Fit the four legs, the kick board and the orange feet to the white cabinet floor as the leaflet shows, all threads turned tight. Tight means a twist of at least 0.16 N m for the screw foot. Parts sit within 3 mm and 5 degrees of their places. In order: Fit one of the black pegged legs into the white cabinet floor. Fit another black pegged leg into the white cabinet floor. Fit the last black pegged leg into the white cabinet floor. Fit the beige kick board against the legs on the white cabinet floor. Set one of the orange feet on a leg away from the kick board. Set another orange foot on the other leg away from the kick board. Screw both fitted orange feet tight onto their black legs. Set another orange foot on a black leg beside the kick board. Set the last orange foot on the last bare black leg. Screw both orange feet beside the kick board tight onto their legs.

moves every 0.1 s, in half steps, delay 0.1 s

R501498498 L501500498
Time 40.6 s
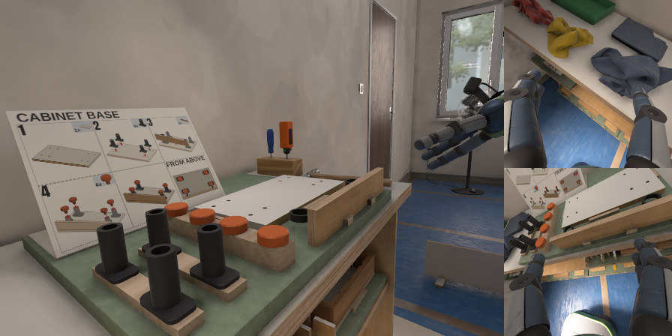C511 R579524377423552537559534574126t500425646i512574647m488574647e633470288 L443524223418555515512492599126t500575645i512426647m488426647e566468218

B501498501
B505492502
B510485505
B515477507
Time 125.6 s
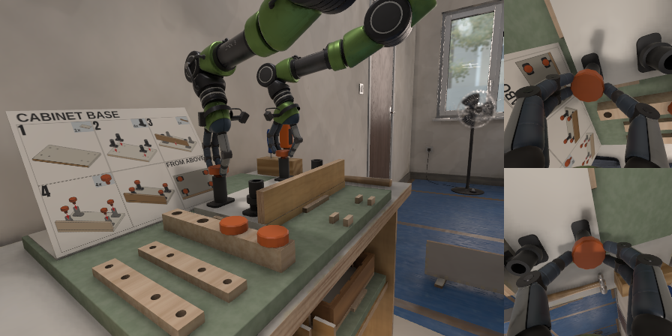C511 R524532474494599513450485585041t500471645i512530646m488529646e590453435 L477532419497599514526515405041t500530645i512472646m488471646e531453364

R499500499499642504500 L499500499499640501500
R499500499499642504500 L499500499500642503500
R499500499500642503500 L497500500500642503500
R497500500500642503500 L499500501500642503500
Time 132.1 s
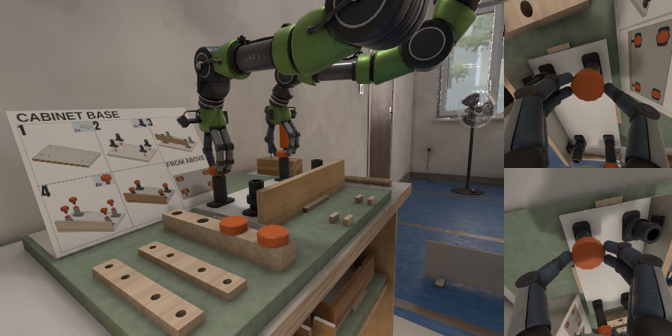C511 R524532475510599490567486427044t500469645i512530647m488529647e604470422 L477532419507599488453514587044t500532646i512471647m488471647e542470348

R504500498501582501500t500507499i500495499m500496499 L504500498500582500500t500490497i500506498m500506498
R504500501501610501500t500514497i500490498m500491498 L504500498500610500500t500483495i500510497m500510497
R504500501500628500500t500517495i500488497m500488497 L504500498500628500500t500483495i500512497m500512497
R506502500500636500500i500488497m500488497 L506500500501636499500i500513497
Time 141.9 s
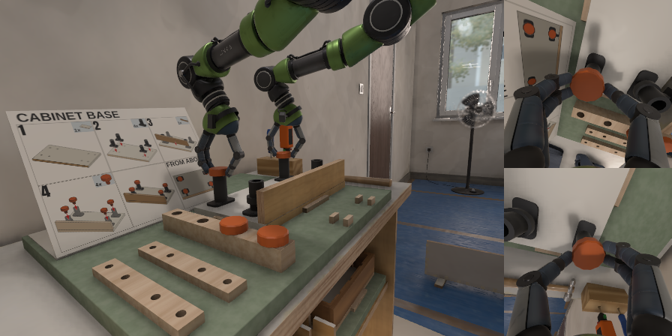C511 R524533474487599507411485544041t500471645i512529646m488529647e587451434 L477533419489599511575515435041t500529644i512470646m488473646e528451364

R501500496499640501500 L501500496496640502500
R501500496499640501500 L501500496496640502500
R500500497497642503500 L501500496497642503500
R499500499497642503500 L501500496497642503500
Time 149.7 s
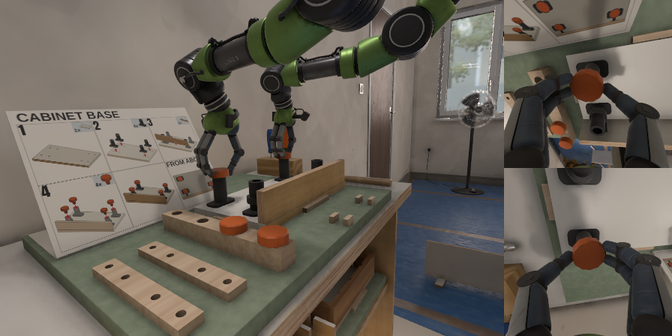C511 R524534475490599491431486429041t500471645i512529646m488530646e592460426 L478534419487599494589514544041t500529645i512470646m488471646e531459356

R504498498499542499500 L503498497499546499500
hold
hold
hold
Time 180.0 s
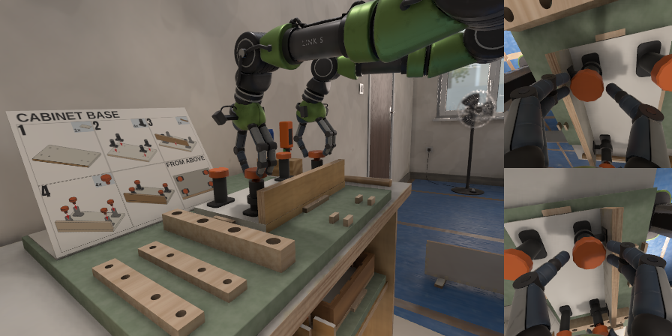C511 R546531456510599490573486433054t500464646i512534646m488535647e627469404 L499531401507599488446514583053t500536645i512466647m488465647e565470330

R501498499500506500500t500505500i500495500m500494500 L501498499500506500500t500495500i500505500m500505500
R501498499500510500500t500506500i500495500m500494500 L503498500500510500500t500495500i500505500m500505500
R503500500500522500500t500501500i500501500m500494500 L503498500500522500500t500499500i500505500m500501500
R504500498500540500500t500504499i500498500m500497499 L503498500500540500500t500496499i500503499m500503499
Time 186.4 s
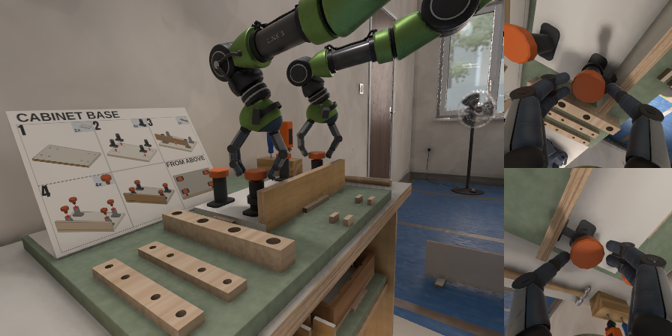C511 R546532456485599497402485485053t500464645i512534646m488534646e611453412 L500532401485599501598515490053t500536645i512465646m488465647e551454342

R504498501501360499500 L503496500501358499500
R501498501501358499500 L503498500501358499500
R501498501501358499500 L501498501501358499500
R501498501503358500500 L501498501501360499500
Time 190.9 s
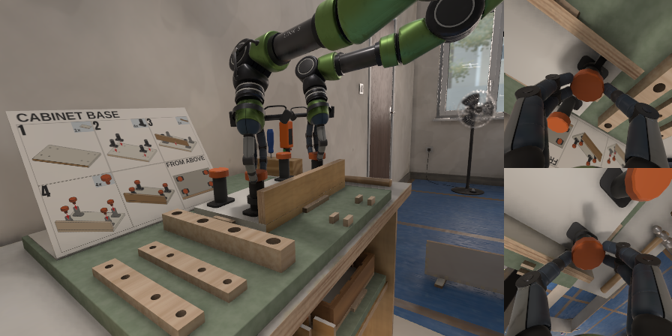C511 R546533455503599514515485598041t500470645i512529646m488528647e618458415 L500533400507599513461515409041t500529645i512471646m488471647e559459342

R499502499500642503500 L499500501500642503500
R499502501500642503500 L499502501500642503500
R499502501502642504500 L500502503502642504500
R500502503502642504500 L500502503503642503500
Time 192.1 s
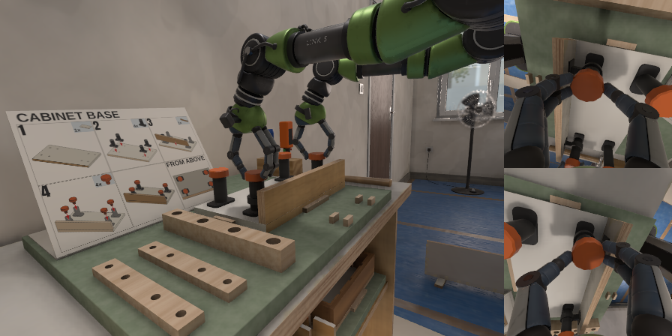C511 R546533456513599494592486463041t500470645i512529647m488528647e628469405 L499533401511599491420514559041t500529645i512471646m488471647e566469331

hold
hold
R500500500500498500500t500512498i500490498m500490498 L501500499500498500500t500488497i500510498m500510498
R501500499500494500500t500504499i500497499m500497499 L501500499500494500500t500496499i500503499m500504499
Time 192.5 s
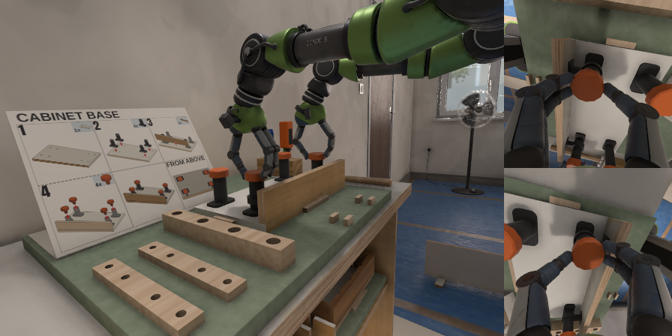C511 R546533456513599495592486462041t500470645i512529647m488528647e628469405 L499533401511599492421514559041t500529645i512471646m488471647e566470331

R501498499500478500500t500499500i500501500m500501500 L501498499500480500500t500501500i500499500m500499500
R500498497500458500500t500498500i500502500m500502500 L500498497500460500500t500502500i500498500m500498500
R500498497500424500500t500497500i500503500m500503500 L500498497500424500500t500503500i500497500m500497500
R501498496500394500500t500496500i500504500m500504500 L501498496500394500500t500504500i500496500m500496500
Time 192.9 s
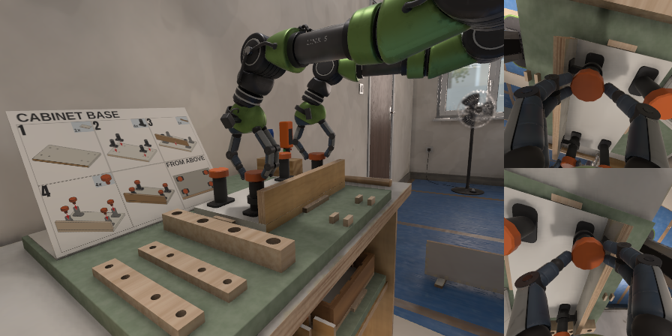C511 R546533456514599496596485476045t500468645i512531647m488530647e627469406 L499533400512599493413514548045t500532645i512470646m488469647e566469331

R501496496500372503500 L501496496500372500500t500504500i500495500m500496500
R501496496497364503500 L501496496500364503500i500497500
R501496496497360503500t500499500i500502500m500503500 L501496496500360503500
R501496496499358501500m500502500 L500496497500358503500
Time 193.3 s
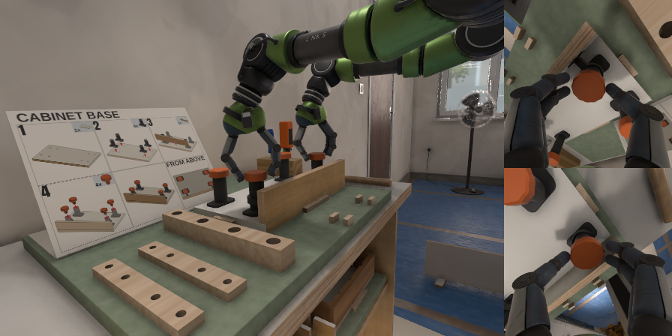C511 R547533456514599506590485542052t500464645i512534647m488533647e625465410 L500533400515599503403515482053t500536645i512465646m488466647e564466336

R501496496499358501500 L501498496499358501500
R501498496499358501500 L501498496499358501500
R504498496497360500500 L503496494497360500500
R504496496497360500500 L503496494497360500500
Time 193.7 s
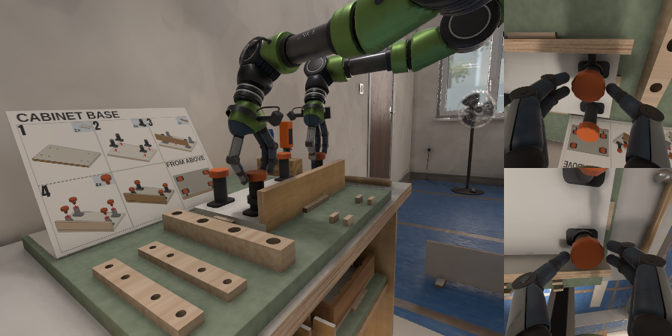C511 R546533456505599514533485593053t500464645i512535647m488535647e618459415 L500533400508599513445515418053t500536645i512465646m488465647e559459342

R506496497497360500500t500500501 L504496496499360499500
R506496497499358499500 L504496496500358500500
R507496495499358499500 L505496494500358500500
R507496495499358499500 L507496495499358499500
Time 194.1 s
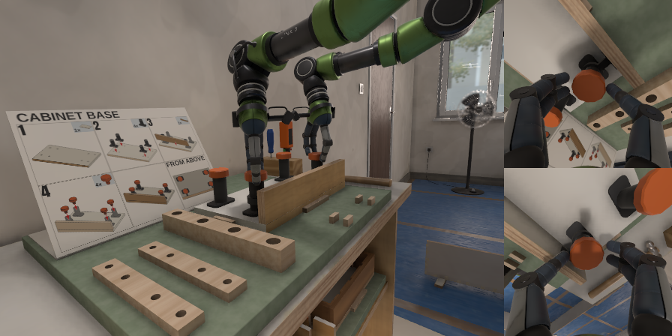C511 R547533456493599513457485589054t500464646i512535647m488535647e612451417 L500533400497599515519515403053t500536645i512465646m488465647e553452346

R506496497499360499500 L507496495499360499500
R506496497500360497500 L506496497500360497500
R506496500500360497500 L506496497501360499500
R506496500501358499500 L506496500501358499500
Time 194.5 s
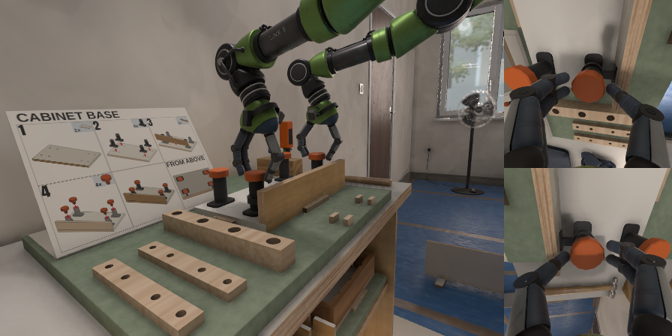C511 R547533456486599504407485533053t500464646i512535647m488535647e609450415 L500533400487599508582515445053t500536645i512465646m488465647e550451344

R506496500501358499500 L506496500501358499500
R506496500501358499500 L506498500501358499500
R504496501501360499500 L504498498501360499500
R503498500501360499500 L503498500501358499500
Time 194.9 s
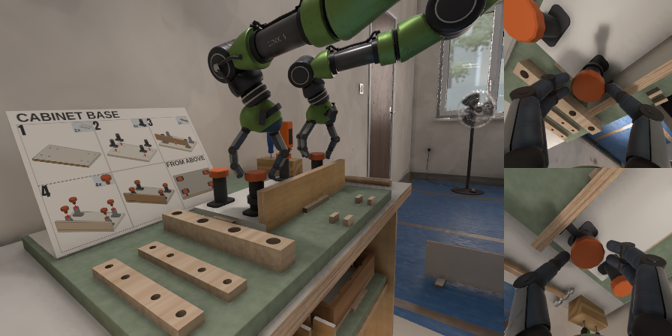C511 R547533456487599493411485457053t500464646i512535647m488535647e613457410 L500533401485599497597515519053t500536645i512465646m488465647e553458338

R503498500501358499500 L501498501501358499500
R501498501503358500500 L501498501503358500500
R501498501503358500500 L501498501503360500500
R500498500501360501500 L501498501503360500500
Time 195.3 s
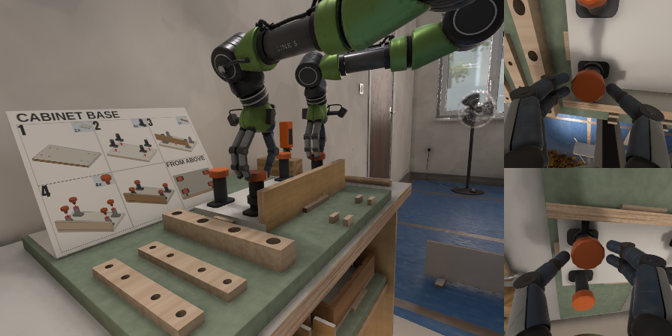C511 R546533456496599486468485406053t500464646i512535647m488535647e620464405 L500533401492599487554515583053t500536645i512465646m488465647e558465333

R500498500501360501500 L501498501503360500500
R500498500501362501500 L500498500501362501500
R500498500501376501500 L500498500503376503500
R500498500503398503500 L499496501503398503500
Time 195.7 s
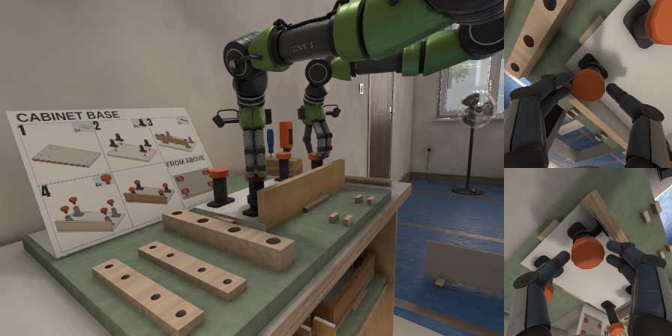C511 R546533456507599486543485411053t500464646i512535647m488535647e625468404 L500533400503599485481515597053t500536645i512465646m488465647e563469330

R500498500503434503500 L501498501503434503500
R500498500501464501500 L500498500501464501500
R501498499
L501498499
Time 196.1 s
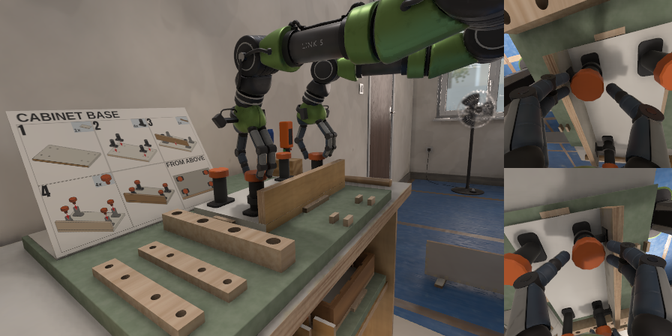C511 R546533456511599491573486433053t500464646i512535647m488535647e627469404 L499533401507599488447514583053t500536645i512465646m488465647e565470330

hold
hold
R503498500499504501500t500505500i500495500m500495500 L504498498500504500500t500495500i500505500m500505500
R503498500499506501500 L504498498500506500500
R503498500500508500500t500506500i500495500m500495500 L504498498500508500500i500505500m500505500
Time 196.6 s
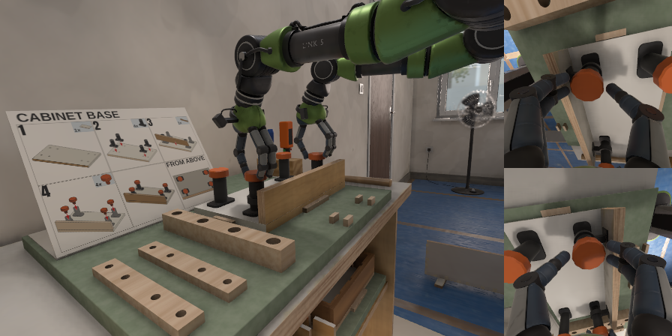C511 R546533456510599490573486433049t500466646i512533647m488533647e627469404 L499533401507599488446514583049t500534645i512467647m488467647e565470330

R501500499500514500500t500506500i500495500m500495500 L501498499500514500500t500496500i500505500m500505500
R501500499500530500500t500501500i500495500m500499500 L501500499500530500500t500501500i500499500m500505500
R503500500500552500500t500504499i500498500m500497500 L503500500500552500500i500499500m500502500
R504500498500582500500t500510497i500494498m500492498 L504500498500582500500t500494499i500505499m500504499
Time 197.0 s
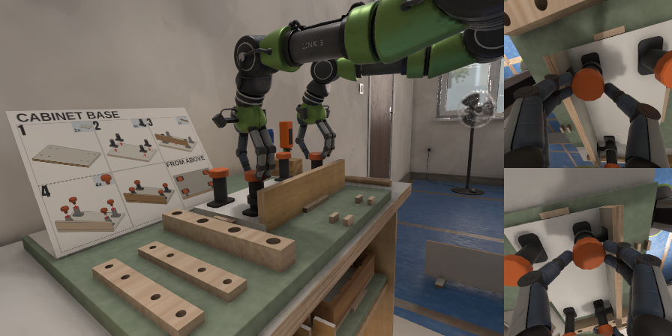C511 R546533456509599489565486426044t500469646i512529647m488531647e626469404 L500533401506599487456514589045t500532645i512469647m488472647e564469330

R506502500500610500500t500516495i500489497m500488497 L504500498500610500500t500487497i500510498m500508498
R506502500501628499500t500517495i500487497m500486497 L504500498500628500500t500482496i500514497m500512497
R506500500501638499500m500487497 L504500498501636499500
R504500498501640499500 L504500498501640499500t500484496i500514497m500513497
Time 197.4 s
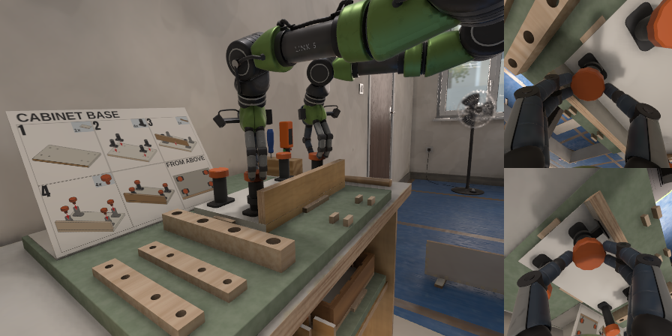C511 R547533456502599485512485402041t500472645i512529646m488530647e622466404 L500533401497599485513515598041t500530645i512470646m488472647e560467331

R504500498501640499500 L504500498501640499500
R504500498501640499500 L506500497500642497500
R506500497501640499500 L506500497500642497500
R506500497501640499500 L504500496500642497500
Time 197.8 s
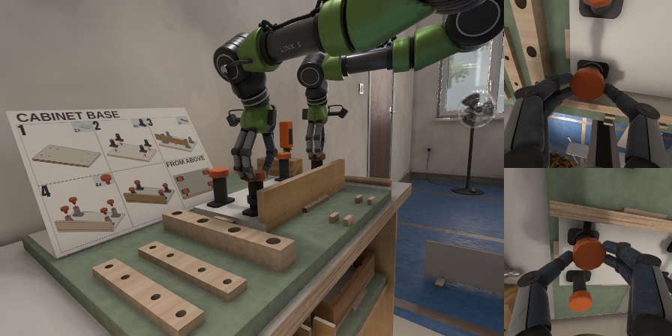C511 R547533456491599488440485422041t500471645i512529646m488530647e615460408 L500533400488599491578515561041t500530645i512470646m488473647e554460336

R504500496500640497500 L504500496499640499500
R504500496500640497500 L505500494499640499500
R504500496499640499500 L505500494497640500500
R504500496499642499500 L504500496497640500500
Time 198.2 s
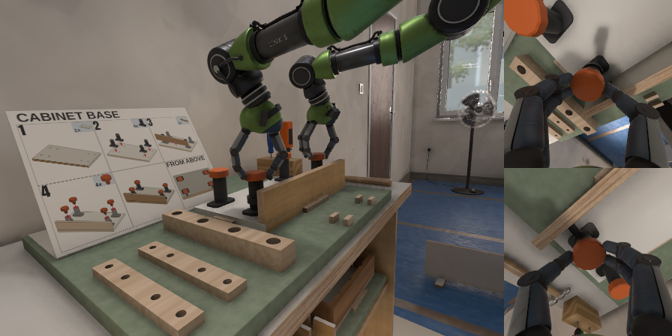C511 R547533456486599499402486487041t500472645i512529646m488530647e609452413 L500533400485599503598515488041t500530645i512470647m488473647e550453342

R504500496497642500500 L504500496497642500500
R503500497497642500500 L503500494497642500500
R501500496499642501500 L501500496496642502500
R501500496499642501500 L501500496496642502500
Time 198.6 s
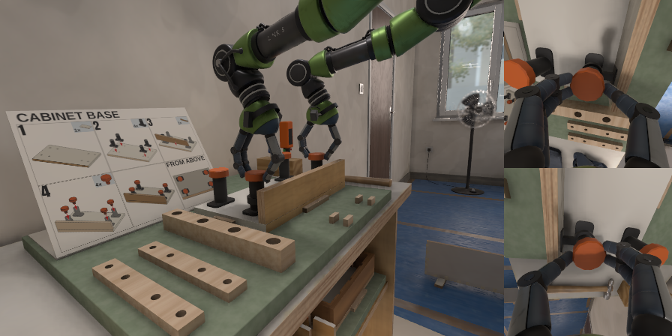C511 R547533455489599509421486560041t500472645i512529646m488530647e609448417 L500533400491599513561515422041t500530645i512470647m488473647e551450346

R501500496499642501500 L501500496496642502500
R500500497499640501500 L501500496497640503500
R500502497497640503500 L500500497497640503500
R499500499499642504500 L500500497497642503500
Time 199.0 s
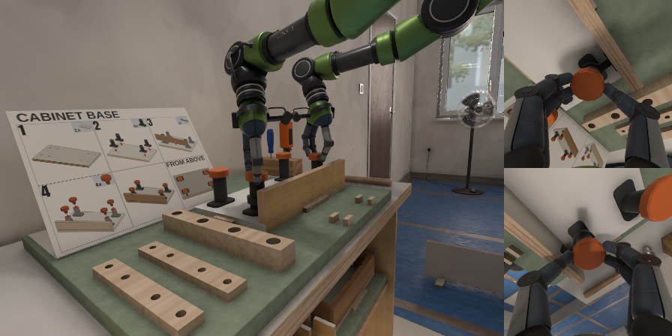C511 R546533455499599515486485598041t500472645i512529646m488530647e615455416 L500533400502599515489515402041t500530645i512471647m488473647e556456344

R500500500499642504500 L500500497497642503500
R500502500500642503500 L500500500500642503500
R499502501500642503500 L500500500500642503500
R499502501500642503500 L500500500500642503500
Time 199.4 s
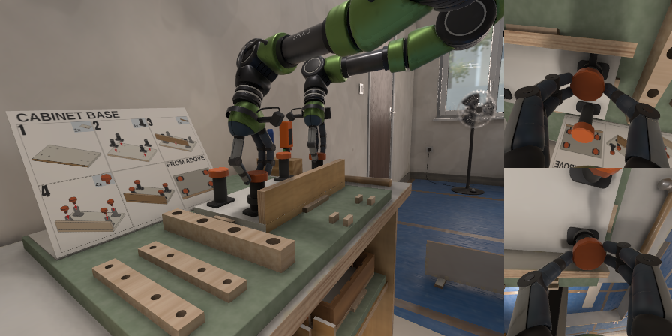C511 R546533455510599511559485579041t500471645i512529646m488530647e622462412 L499533400512599509423515439041t500530645i512470647m488473647e562463339

R500502503502642504500 L500500500502642504500
R500502503502642504500 L501500501502640504500
R500502503503638503500 L501500501503636503500
R500500503503620503500 L501500501503618503500
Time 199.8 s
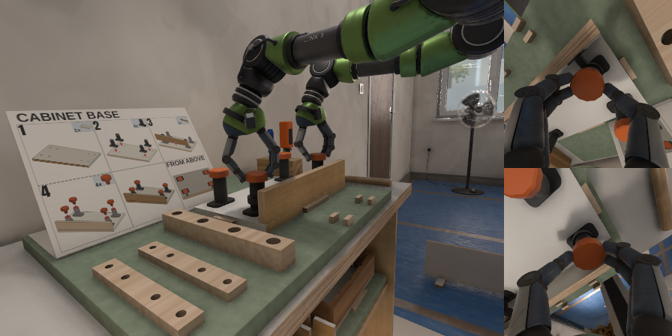C511 R546534456515599501598485514041t500471645i512529646m488530647e627468408 L500534400515599498402515511041t500530645i512470647m488473647e565468333

R500500503503594503500 L499500501501594501500
R501500501503560503500 L500500500501560501500
R500500500 L500500500501532501500
hold
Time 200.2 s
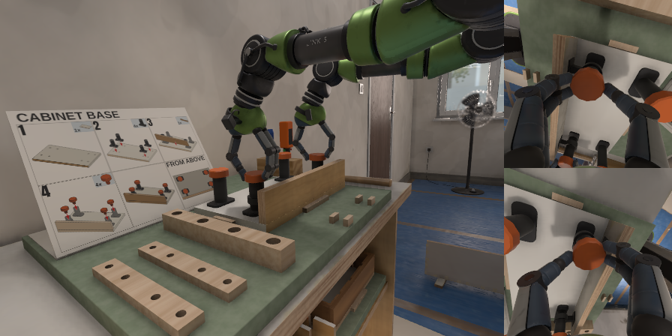C511 R546534456513599494593486465041t500471645i512529646m488530647e628469405 L500534401511599491419514557041t500530645i512470647m488473647e566469331

hold
hold
hold
R501500499500498500500t500508499i500494499m500493499 L501500499500498500500t500492499i500507499m500506499
R501498499500494500500t500499500i500499500m500499500 L501498499500492500500t500501500i500501500m500501500
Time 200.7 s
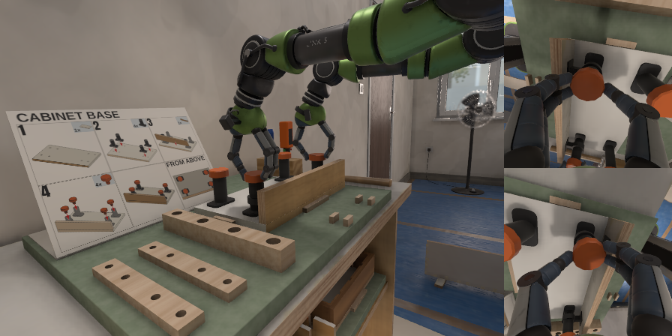C511 R546534456513599495592486463041t500471645i512529646m488530647e628469405 L499534401511599492421514560041t500530645i512470647m488472647e566469331

R503498497500480500500t500499500i500501500m500502500 L500498497500478500500t500501500i500498500m500499500
R501498496500460500500t500498500i500503500m500503500 L501498496500458500500t500502500i500497500m500497500
R501498496500424500500t500497500i500504500m500504500 L501498496500426500500t500503500i500496500m500496500
R501498496500394500500t500496500i500504500m500505500 L501496496500396500500t500503500i500496500m500496500
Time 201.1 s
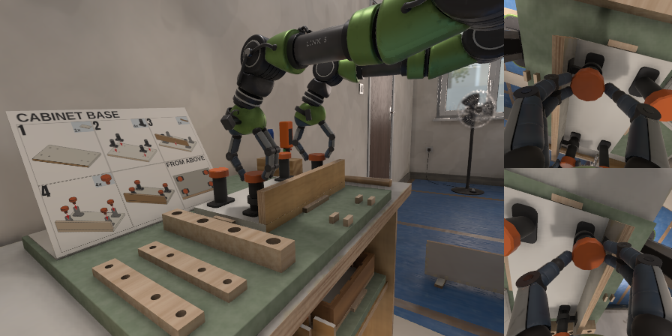C511 R546534456514599496596485475046t500468645i512531647m488532647e627469406 L499534400512599493413514547046t500532645i512468647m488470647e566469331

R501496496499372501500t500496500m500502500 L501496496501374501500t500503500
R501496496499364501500i500502500m500501500 L501496496500364503500
R501496496499360501500 L501498496500360503500t500501500m500497500
R501498496499358501500 L500496497499358501500m500498500
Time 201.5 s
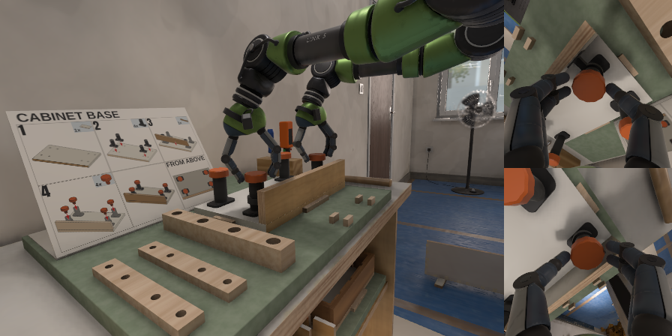C511 R546534456514599506589485542053t500464645i512534647m488535647e624465410 L500534400514599503403515482052t500535645i512465647m488467647e564466336

R501496496499358501500 L501498496499358501500
R503496497496358502500 L501498496499358501500
R504496496497360500500 L503498494499358501500
R505496494497360500500 L503496494497358500500
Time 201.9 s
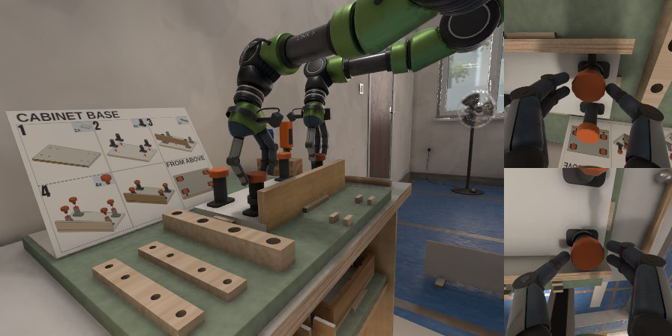C511 R546534456505599514533485593053t500464645i512534647m488535647e618458415 L500534400508599513444515418053t500535645i512465647m488465647e559459342

R507496495499360499500 L505496494499360499500
R507496495499358499500 L505494494499360499500
R506496497499358499500 L505496494499360499500
R506496497499358499500 L504496496499358499500
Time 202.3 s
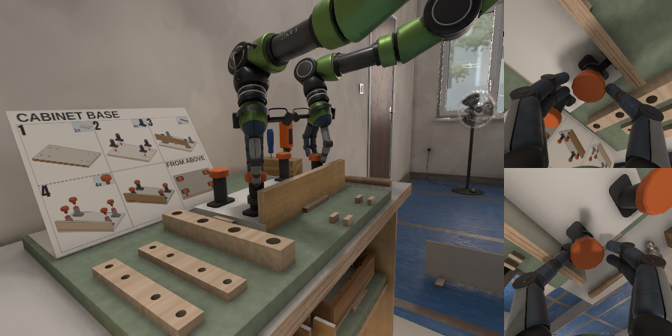C511 R547534456493599513457485589053t500464645i512535647m488535647e611451417 L500534400497599514519515403053t500535645i512465647m488465647e553452346

R506496497499360499500 L506496497499358499500
R507496498500360497500 L506496497500358500500
R507496498500360497500 L506496497501360499500
R507496498500358497500 L507496498501360499500
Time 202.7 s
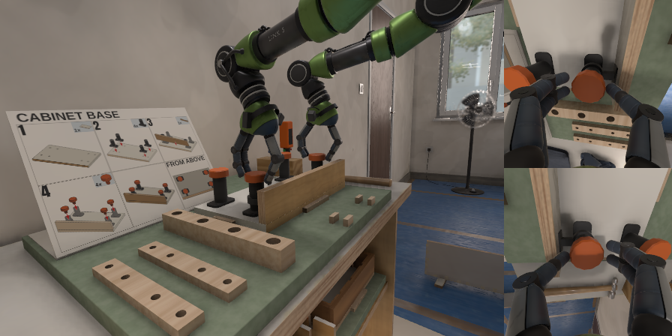C511 R547534456486599505407485533053t500464645i512535647m488535647e609450415 L500534400487599508582515445053t500535645i512465647m488465647e550451345

R504496498501358499500 L507496498501360499500
R506496500501358499500 L506496500501358499500
R504496501501360499500 L504498501501358499500
R503498500501360499500 L503498500501358499500
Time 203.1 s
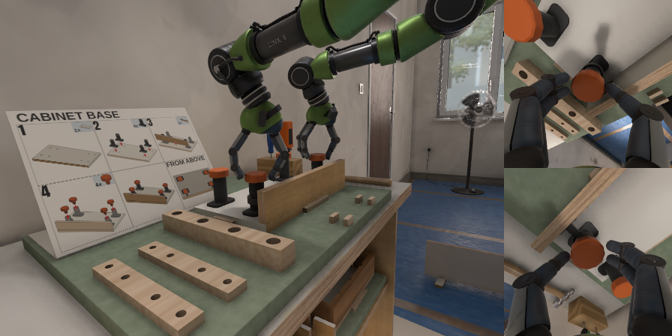C511 R547534456487599493411485457053t500464645i512535647m488535647e613457410 L500533400485599497597515519053t500535645i512465647m488465647e553457339

R501498501501358499500 L503498500501358499500
R501498501503358500500 L503498500503360500500
R501498501503358500500 L501498501503360500500
R501498499501360501500 L501498501503360500500
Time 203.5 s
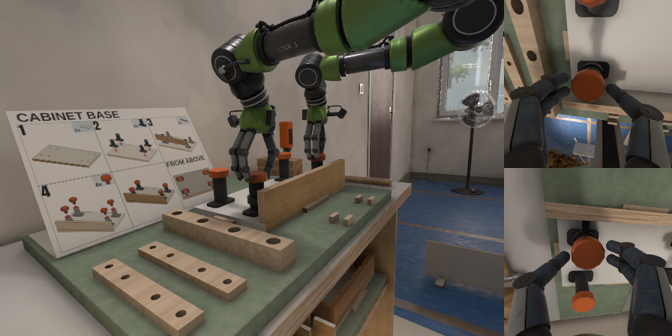C511 R546534456496599486468485406053t500464645i512535647m488535647e620464405 L500533400492599487554515582053t500535645i512465647m488465647e558465333

R500498500501360501500 L500496500503358500500
R500498500501362501500 L500498500501362501500
R499498501501376501500 L499498501503376503500
R500498500501398501500 L500498503503398503500
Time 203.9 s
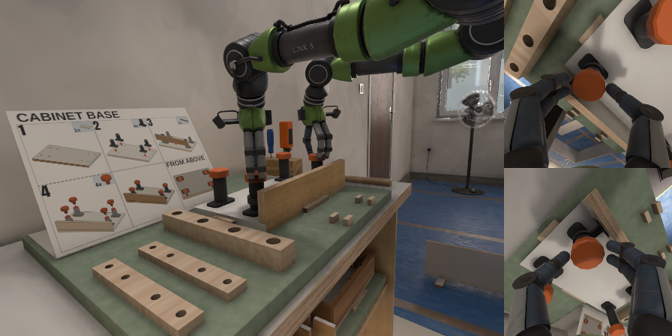C511 R546534456507599486543485411053t500464645i512535647m488535647e625468404 L500533400503599485481515597053t500535645i512465647m488465647e563469330

R500498500501434501500 L501498501503434503500
L500498500501464501500
R501498499500486503500 L501498499
hold
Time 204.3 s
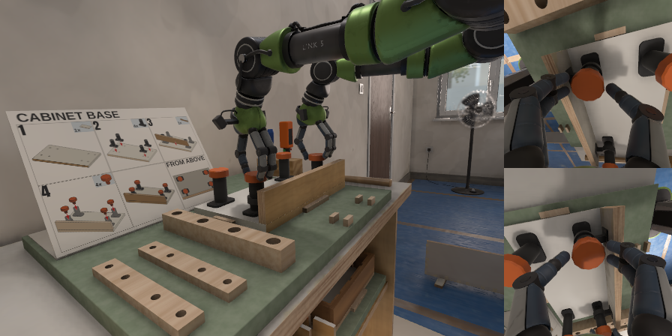C511 R546533456511599490572486432053t500464645i512535647m488535647e627469404 L499533401507599489447514583053t500535645i512465647m488465647e565470330

hold
R503498500500500500500
hold
Rt500505500i500495500m500495500 L501498499500502500500t500495501i500505500m500505500
R501498499500504500500 L501498499500504500500
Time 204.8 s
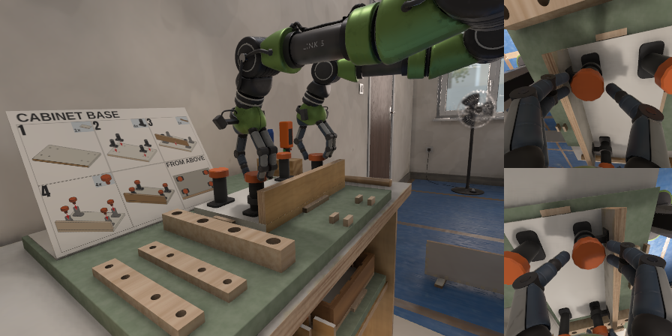C511 R546533456510599490573486433053t500464645i512534647m488535647e627469404 L500533401507599488446514583053t500535645i512465647m488465647e565470330

Rt500505500i500495500m500495500 L501498499500506500500t500495500i500505500m500505500
R501498499500506500500t500505500i500495500m500495500 L501498499500506500500t500494500i500505500m500505500
R501500499500508500500t500500501i500495500m500499500 L503498500500508500500t500499500i500501500m500506500
R501500499500510500500t500502500i500498500m500498500 L503500500500510500500t500496499i500503499m500503499
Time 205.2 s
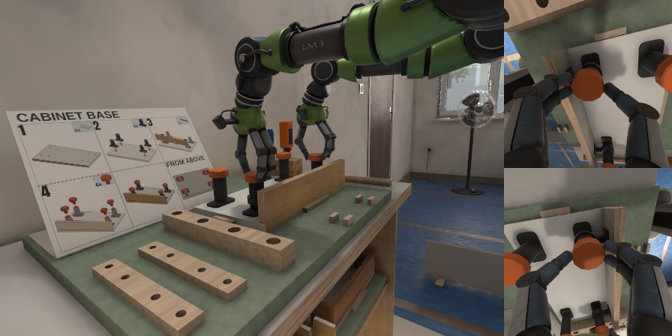C511 R546533456510599490572486432044t500469646i512529647m488531647e627469404 L499533401507599488448514584044t500531646i512469647m488470647e565470330

R504500498500522500500t500509497i500495498m500493498 L503500500500522500500t500490497i500508498m500507498
R503502500500540500500t500516495i500490497m500488497 L503500500500542500500t500483495i500512497m500511497
R504502498500568500500t500517495i500488497m500487497 L504500498500572500500t500483495i500513497m500513497
R506500500500598500500i500487497m500486497 L506500497500604500500t500483495i500514497
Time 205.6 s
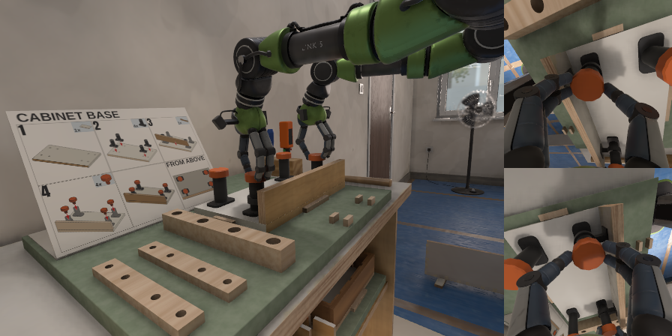C511 R546534456509599488561486422041t500471645i512529646m488530647e626469404 L500534401505599487462514591041t500529645i512470646m488471647e564469330

R506500500501620499500 L506500497500628500500
R506500500501634499500 L504500498500640500500
R506500500501640499500 L504500498501646499500m500513497
R506500500503642500500 L506500497501648499500
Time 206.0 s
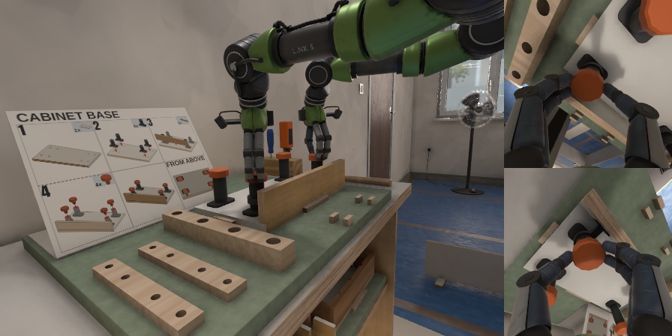C511 R547534456500599485501485401041t500471645i512528646m488530647e621465405 L500534401495599486528515595041t500529645i512470646m488471647e559466332

R506500500501634499500 L506500497500642497500
R504500498501622499500 L506500497500630497500
R504500498501602499500 L504500496500608497500
R504500498501580499500 L504500496499584499500
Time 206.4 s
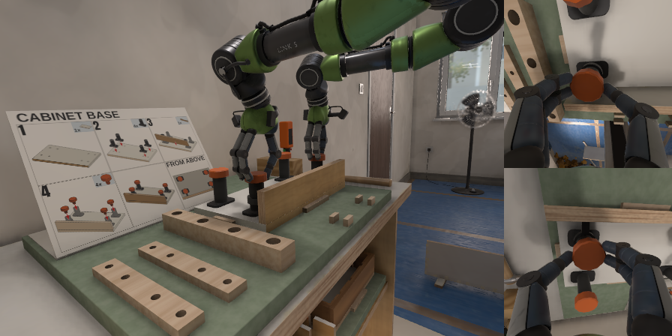C511 R547534456490599489435486426041t500471645i512528646m488530647e615459408 L500534401487599493586515549041t500529645i512470646m488471647e553459337

R503500500500556497500 L503500497499558499500
R504500501499532499500 L504498498499534499500
hold
hold
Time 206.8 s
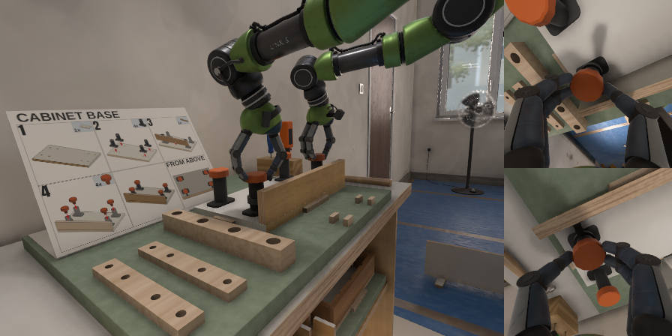C511 R547534456489599493416487447040t500471645i512528646m488530647e612456409 L500534400486599498597514521041t500528645i512470647m488471647e552456339

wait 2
R501498501t500511497i500491498m500489497 Lt500488497i500511498m500510498
R501496501t500504499i500497499m500496499 L503496500t500496499i500504499m500504499
Rt500499500i500501500m500501500 Lt500501500i500499500m500499500
R501494501t500498500i500502500m500502500 L503492500t500502500i500498500m500498500
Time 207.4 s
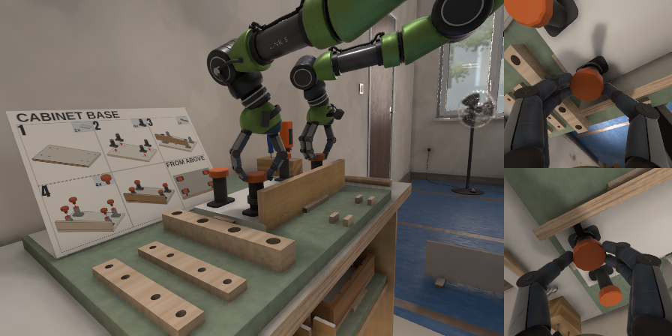C511 R547534456489599493415487448043t500471645i512529646m488532647e612456410 L500534400486599498597514520043t500530645i512469647m488471647e552456339

R503488500t500497500i500503500m500503500 L503488500t500503500i500497500m500497500
R503482500t500496500i500504500m500503500 L503480497t500504500i500496500m500496500
R507468498501502501500t500490500i500511500m500508500 L504464493500502503500t500510500i500492500m500489500
R511456499503502503500t500491501i500509501m500506500 L503452484503500506500i500494500m500491500
